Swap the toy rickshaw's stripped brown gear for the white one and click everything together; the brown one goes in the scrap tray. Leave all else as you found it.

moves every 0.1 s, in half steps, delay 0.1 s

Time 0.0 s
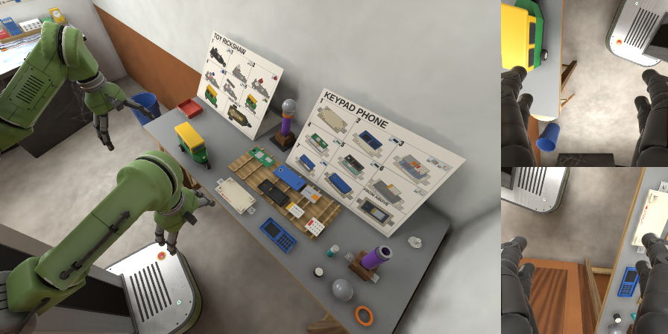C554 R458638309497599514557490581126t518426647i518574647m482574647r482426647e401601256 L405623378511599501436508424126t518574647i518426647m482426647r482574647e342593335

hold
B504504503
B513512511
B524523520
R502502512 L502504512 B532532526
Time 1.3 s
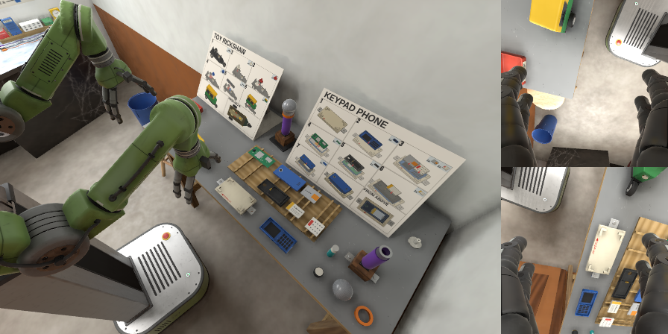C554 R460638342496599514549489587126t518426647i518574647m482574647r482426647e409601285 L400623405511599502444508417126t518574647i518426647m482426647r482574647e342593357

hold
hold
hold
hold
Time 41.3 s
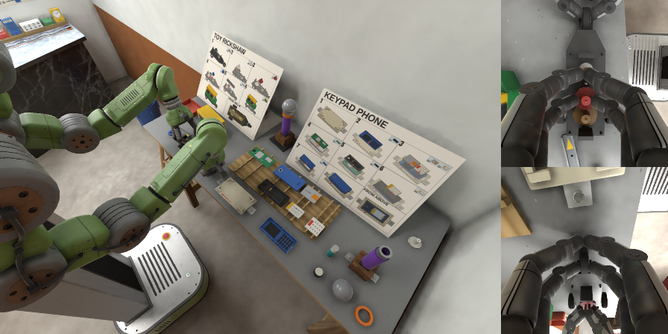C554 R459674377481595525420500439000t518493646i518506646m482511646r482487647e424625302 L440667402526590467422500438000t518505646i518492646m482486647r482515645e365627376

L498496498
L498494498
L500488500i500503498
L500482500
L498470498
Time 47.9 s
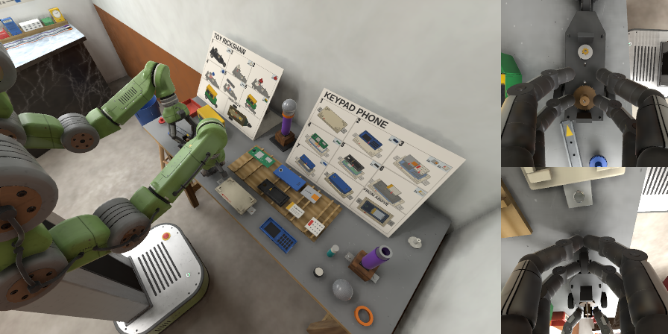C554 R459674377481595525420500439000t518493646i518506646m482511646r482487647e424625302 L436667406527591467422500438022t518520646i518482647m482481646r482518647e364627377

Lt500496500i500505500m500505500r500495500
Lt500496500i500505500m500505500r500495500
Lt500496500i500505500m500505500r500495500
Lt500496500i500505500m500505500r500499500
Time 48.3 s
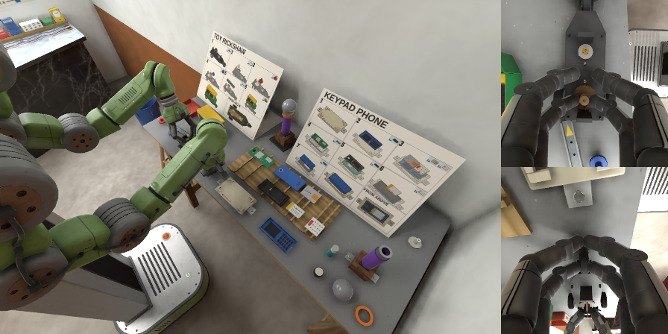C554 R459674377481595525420500439000t518493646i518506646m482511646r482487647e424625302 L436667406527591467422500438011t518515646i518488647m482487647r482513647e364627377

Lt500496501i500505500m500500499
L500498498t500496500i500505500m500499499r500500499
Ri500496498 L500496498t500495500i500505500
L498490498t500495500
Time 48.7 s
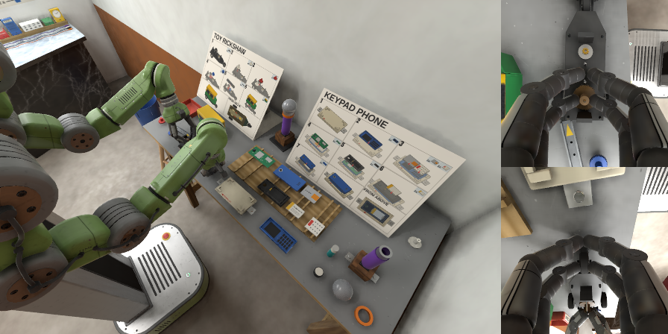C554 R459674377481595525420500439000t518493646i518506646m482511646r482487647e424625302 L436667406527591467422500438000t518509647i518493647m482487646r482514647e364627377

L498482498t500495500
L500470500t500497498i500507497m500506498r500494498
L500460500i500506497m500505498
L498460498t500497498i500508497m500506499r500493498
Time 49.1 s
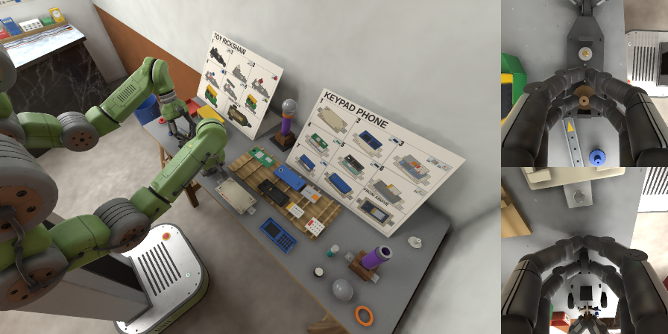C554 R459674377481595525420500439000t518493646i518506646m482511646r482487647e424625302 L436662406527591467422501438000t518507647i518494647m482488646r482513646e364626377

L498468498
L500482498
L500492498m500506498
hold
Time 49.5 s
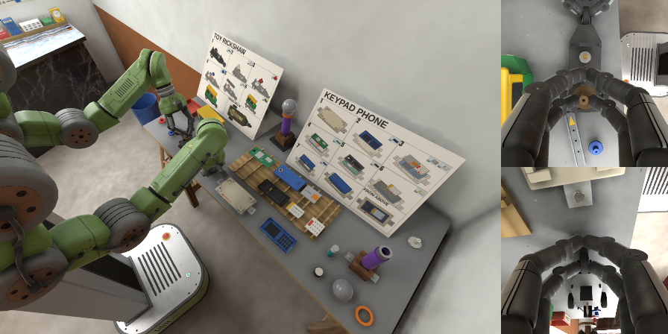C554 R459674377481595525420500439000t518493646i518506646m482511646r482487647e424625302 L436657406527591467422501438000t518508647i518496647m482488647r482512646e365623378

hold
L496492520i500506497
L492488544
L490488570
L488494586500502500500t500497498i500505497
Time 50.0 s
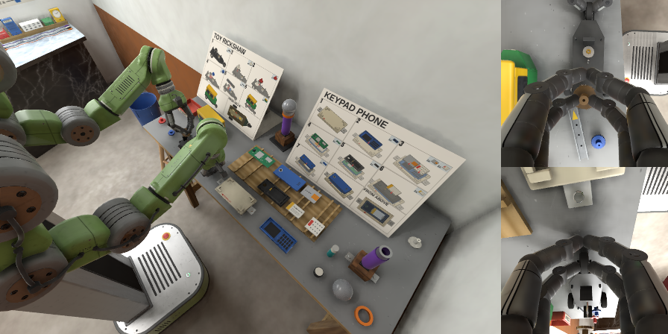C554 R459674377481595525420500439000t518493646i518506646m482511646r482487647e424625302 L436656411527591467422501438000t518508647i518496647m482488647r482512646e366621380

L486496596
L484498598i500505498
L484500598i500505498
L484502598
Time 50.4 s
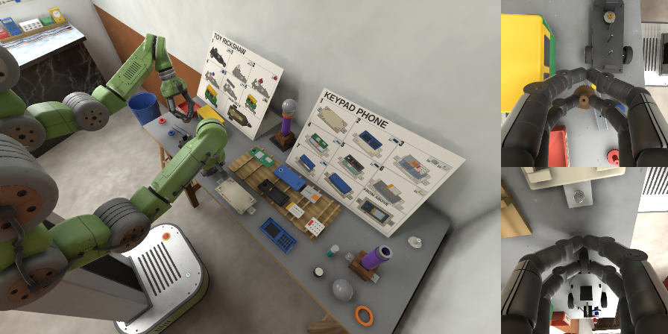C554 R459674377481595525420500439000t518493646i518506646m482511646r482487647e424625302 L433655430526590466421500439000t518508646i518496646m482488647r482512646e371616391

L484504598502502500500
Ri500497499 L484508598
L486516594
L488522586t500497499
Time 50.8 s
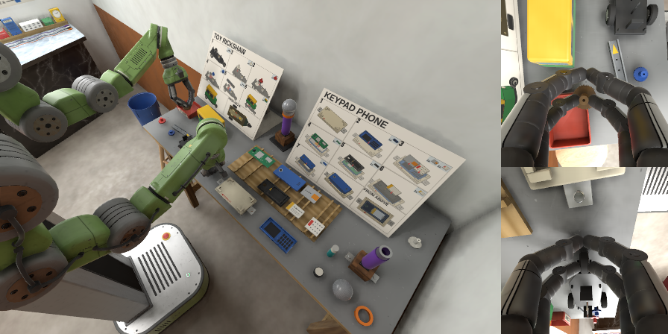C554 R459674377481595525420500439000t518493646i518506646m482511646r482487647e424625301 L430656451526590465420500439000t518508646i518495647m482488647r482512646e376611406

L490526562i500504498
L494526536
L498518512
hold
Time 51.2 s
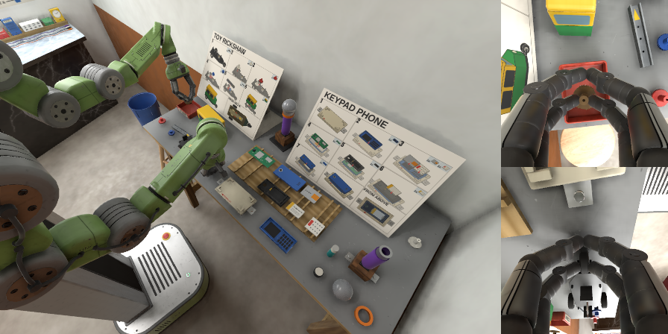C554 R459674377481595525420500439000t518493646i518506646m482511646r482487646e423625301 L428662465526590465420500440000t518508646i518495646m482488647r482512646e378609417

Lt500498499
hold
hold
L500500498
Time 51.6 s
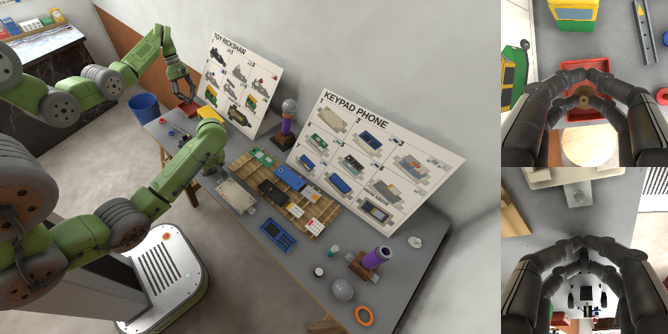C554 R459674377481595525420500439000t518493646i518506646m482511646r482487646e424625301 L428662466526591467421500439000t518508646i518495646m482488647r482512646e378610417

L498504496
L496510492
L494518490
L496524494
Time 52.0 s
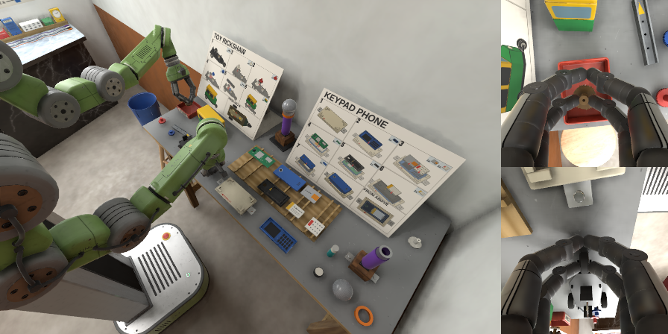C554 R459674377481595525420500439000t518493646i518506646m482511646r482487646e424625301 L427664465526591466421500439000t518508646i518495646m482488647r482512646e377611417

Ri500496498 L500528498
L500526498
L500522498
L500516498
